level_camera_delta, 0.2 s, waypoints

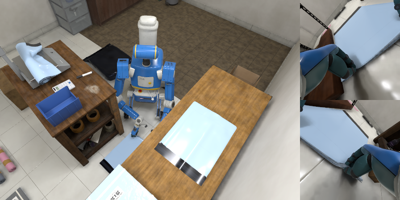R -132 1942 847, 1 100 0, -63 0 -78, 6, tips 15 33 123, 22 53 125, 4 56 124. L 32 1945 713, 0 100 0, 63 0 77, 0, tips 14 -33 122, 20 -41 121, 5 -40 121. Base. Camera 1967, 1 83 56, 100 -1 0

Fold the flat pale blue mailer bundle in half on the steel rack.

R498505502500500501494t503528489i498481491m501490496 L501504501500500500500t504479491i498511494m500503498 B500500500
